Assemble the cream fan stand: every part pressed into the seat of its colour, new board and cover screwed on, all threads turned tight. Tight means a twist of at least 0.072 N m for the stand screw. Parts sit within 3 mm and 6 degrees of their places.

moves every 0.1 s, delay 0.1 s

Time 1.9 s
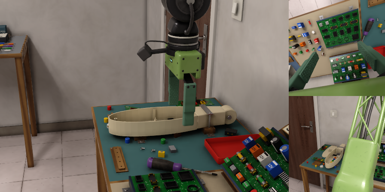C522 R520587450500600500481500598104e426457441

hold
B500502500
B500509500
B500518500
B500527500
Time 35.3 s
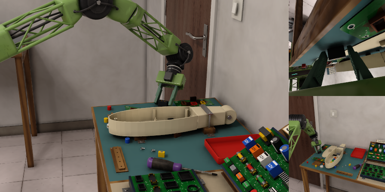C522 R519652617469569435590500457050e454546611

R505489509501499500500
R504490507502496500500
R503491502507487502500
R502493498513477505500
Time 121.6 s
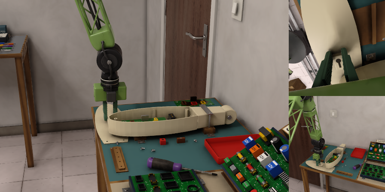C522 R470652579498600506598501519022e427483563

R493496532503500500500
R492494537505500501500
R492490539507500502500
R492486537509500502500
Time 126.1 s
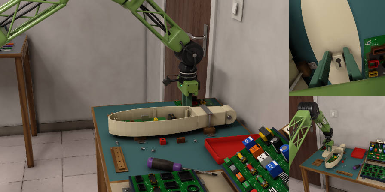C522 R543653602501600499480501598032e454519576

R499482494
R497477483
R495472471500500500491
R493472461
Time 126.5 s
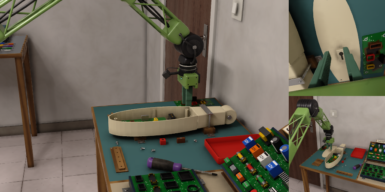C522 R542645598501600499480501598032e451514573

R492475456
R490484449
R490495445500500501500
R490500443
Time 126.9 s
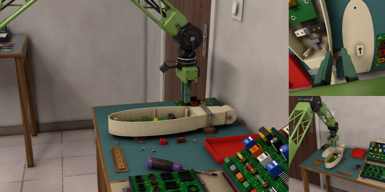C522 R538635579502600500480501598023e446503561

R490501443500499501500
R490500445
R490500448500500501500
R492501461
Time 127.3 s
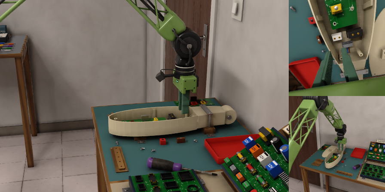C522 R534635554501600500479500598023e444498546

R496505476
R498517490
R499528496
R500532499
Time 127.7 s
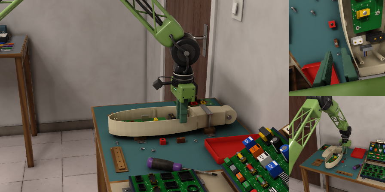C522 R531638542500600500479500598023e445498539

R500527500
R500515501
hold
R500499500
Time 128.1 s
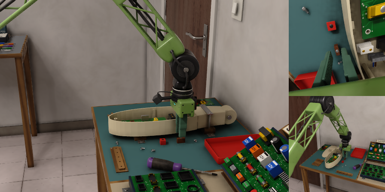C522 R531650542500600500479500598023e450504539

hold
R500501500
R500506500
R501511500
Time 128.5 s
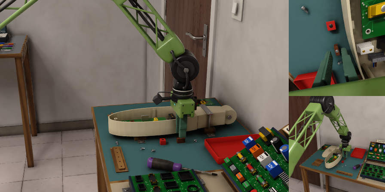C522 R531650542500600500479500598023e450504539

R501513500
R501511500500500500477
R500507500
R500503500
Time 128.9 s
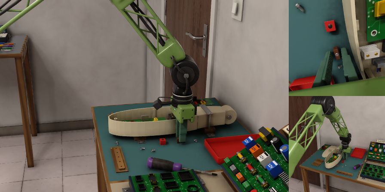C522 R531654542500600500479500598020e452507539

hold
hold
hold
R500497500500501500500
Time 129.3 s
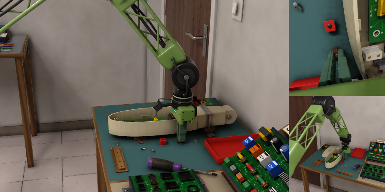C522 R531655542500600500479500598008e452508539

R498485501500503500500
R495470502500505500500
R491460503500509500500
R489460504500513500500
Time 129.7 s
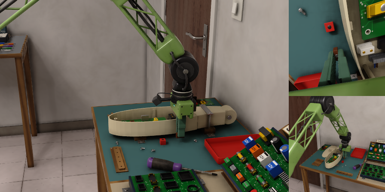C522 R530649542500600500484500599008e449503539

R484470506500518500500
R480484507500523500500
R474494509500529501500
R469498511500534501500
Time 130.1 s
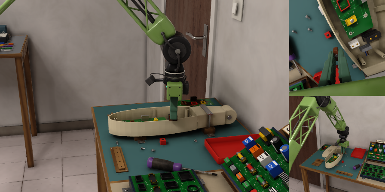C522 R524636545501600500511500599008e440493540

R467500512500536500500
R467501512500537500500
R467503512501538500500
R467507512501537500500
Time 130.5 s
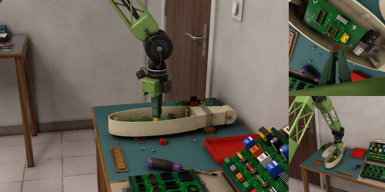C522 R510635550500600500561500580008e433486544

R468509512500537501500
R468510511500536501500
R475510509500528500500
R486510505500516500500
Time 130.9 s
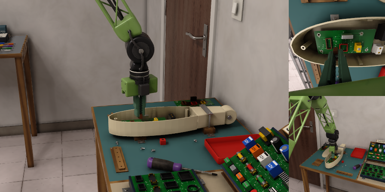C522 R495639555500600500594500535008e428482547

R494508502500507501500
hold
R500500500500501500500
hold
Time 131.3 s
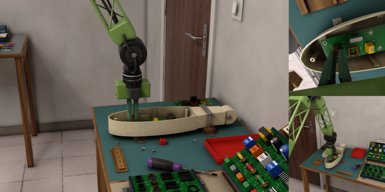C522 R491642557500600500598500520008e428482548

hold
R500504501
R500508501
R500510501
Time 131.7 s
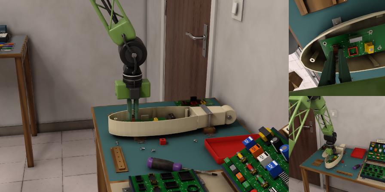C522 R491643557500600500598500519008e429482549

R500508500
R500506500
hold
hold
